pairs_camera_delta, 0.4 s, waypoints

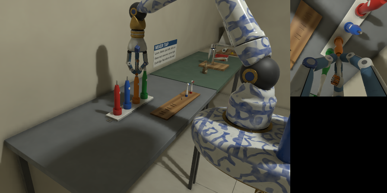R -38 -119 984, -4 92 39, -88 -21 42, 8, tips 0 -12 146, 10 6 147, -11 6 146. Base. Camera 1274, 4 -91 -41

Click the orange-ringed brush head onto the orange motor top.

position x=-1 y=+12 z=+6 rotation rx=+0.7 ry=+0.1 rz=-0.3 grip=+2 thumb thumb_x=+0 thumb_y=-1 thumb_z=+0 index index_x=+1 index_y=+1 index_z=+0 middle middle_x=-1 middle_y=+1 middle_z=+0 | base forward=+0 left=+0 turn_left=+0.0
